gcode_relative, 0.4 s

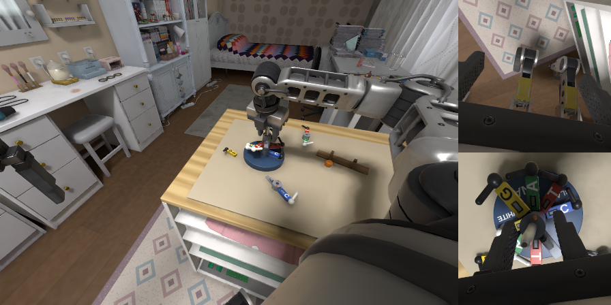R 419 -418 112, 10 -32 -94, -96 -30 0, 43. L 378 142 228, 0 0 -100, 0 -100 0, 110. Base. Head -34 41. Camera 109 -48 441, 62 -43 -66, -57 -82 0

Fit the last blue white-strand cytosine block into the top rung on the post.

T1 G91 G1 X-5.0 Y13.5 Z23.5
